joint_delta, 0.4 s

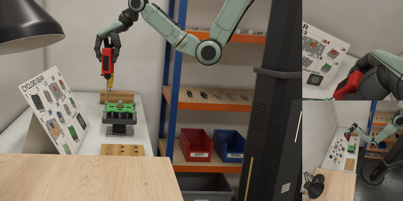R joints -46 15 111 -4 -90 5, 466 411 312, -1 -1 -100, 77 64 -2, 36, tips 20 28 149, 31 82 150, 9 83 150, -14 51 68. Torso joints 821. Base. Camera -734 949 487, 81 -52 -26, -52 -85 7

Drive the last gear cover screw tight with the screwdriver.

R497493498495514501485t503534489i498482495m499484495r500500500 B500500500
